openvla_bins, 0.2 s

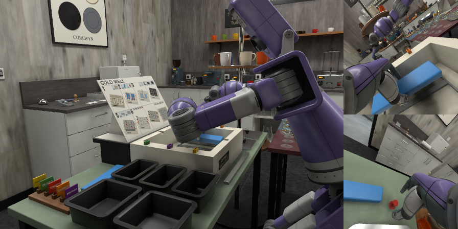R 196 39 1649, 3 98 20, -66 -13 74, 36, tips 15 12 124, 15 81 126, 6 44 74, -10 41 66. L 146 103 1221, 12 92 36, -47 38 -80, 30, tips 14 -15 124, 14 -75 125, 6 -45 62, -10 -43 56. Base. Camera 426, -2 -98 -19

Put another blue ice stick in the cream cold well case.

128 128 128 128 128 128 94 128 128 128 128 127 128 128 128 128 128 128 128 129 130 129 128 128 127 38 128 128 128 128 128 128 128 128 128 128 128 128 128 128 128
